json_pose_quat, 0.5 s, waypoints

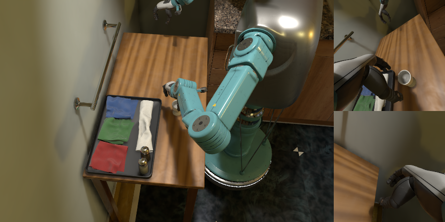R 567 -258 122, 14 -2 -99, 98 -12 14, 45, tips 15 16 124, 21 77 125, 4 77 125. L 327 234 111, 0 0 -100, -74 67 0, 77, tips 15 -1 124, 22 -92 125, 4 -93 125. Base. Camera 83 983 1107, 20 -56 -81, -94 -34 0
{"right": {"position": [0.567, -0.258, 0.122], "rotation": [0.053, 0.747, 0.661, 0.048], "gripper": 0.045, "thumb": [0.015, 0.016, 0.124], "index": [0.021, 0.077, 0.125], "middle": [0.004, 0.077, 0.125]}, "left": {"position": [0.327, 0.234, 0.111], "rotation": [0.000, 0.407, -0.914, 0.000], "gripper": 0.077, "thumb": [0.015, -0.001, 0.124], "index": [0.022, -0.092, 0.125], "middle": [0.004, -0.093, 0.125]}, "base": [0.000, 0.000, 0.000]}

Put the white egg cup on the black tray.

{"right": {"thumb": [0.016, 0.016, 0.124], "index": [0.021, 0.076, 0.125], "middle": [0.004, 0.076, 0.125]}, "left": {"position": [0.315, 0.208, 0.100], "rotation": [-0.001, 0.342, -0.940, 0.001], "gripper": 0.076, "thumb": [0.015, -0.002, 0.124], "index": [0.021, -0.092, 0.125]}}
